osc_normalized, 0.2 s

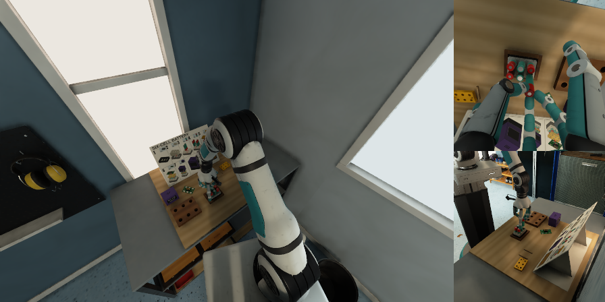R 551 154 942, 0 1 -100, 38 93 1, 13, tips 0 -14 146, 89 -29 145, 9 12 146, -9 12 146, -96 -31 142. Base. Camera 22 169 1739, 69 -17 -70, -23 -97 0

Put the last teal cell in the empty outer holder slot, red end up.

[-0.001, 0.002, -0.123, 0.006, -0.010, 0.000, 1.00, 0.000, 0.000, 0.000, 0.000, 0.000, 0.000, 0.000, 0.000, 0.000, 0.000, 0.000, 0.000, 0.000, 0.000, 0.000, 0.000, 0.000, 0.000]
